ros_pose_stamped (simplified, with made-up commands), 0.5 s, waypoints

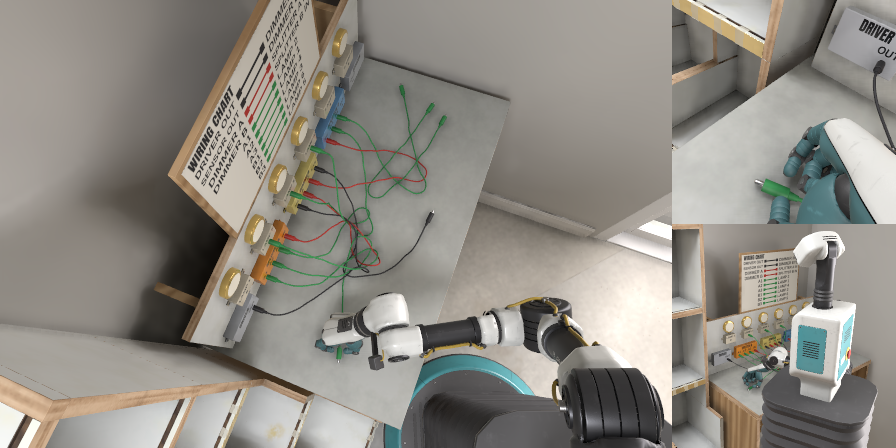R 401 -275 788, 4 36 -93, 99 -11 0, 10, tips 17 29 106, 18 65 108, 7 43 74, -10 41 66, -21 39 60. Base. Camera 339 -236 1985, 5 -29 -96, -100 1 -6
pose: {position: {x: 0.4012, y: -0.2748, z: 0.7884}, orientation: {x: -0.733, y: -0.655, z: -0.138, w: 0.121}}
gripper: {position: 0.0098}
thumb: {thumb_x: 0.0170, thumb_y: 0.0294, thumb_z: 0.1065}
index: {index_x: 0.0180, index_y: 0.0650, index_z: 0.1078}
middle: {middle_x: 0.0065, middle_y: 0.0434, middle_z: 0.0740}
ring: {ring_x: -0.0098, ring_y: 0.0406, ring_z: 0.0663}
little: {little_x: -0.0215, little_y: 0.0389, little_z: 0.0596}
base: {forward: 0.0000, left: 0.0000, turn_left: 0.000}

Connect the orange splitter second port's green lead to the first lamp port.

pose: {position: {x: 0.4005, y: -0.2755, z: 0.7743}, orientation: {x: -0.733, y: -0.655, z: -0.137, w: 0.122}}
gripper: {position: 0.0107}
thumb: {thumb_x: 0.0166, thumb_y: 0.0294, thumb_z: 0.1073}
index: {index_x: 0.0171, index_y: 0.0648, index_z: 0.1081}
middle: {middle_x: 0.0065, middle_y: 0.0437, middle_z: 0.0733}
ring: {ring_x: -0.0098, ring_y: 0.0406, ring_z: 0.0648}
little: {little_x: -0.0211, little_y: 0.0394, little_z: 0.0592}
base: {forward: -0.0001, left: 0.0000, turn_left: -0.001}
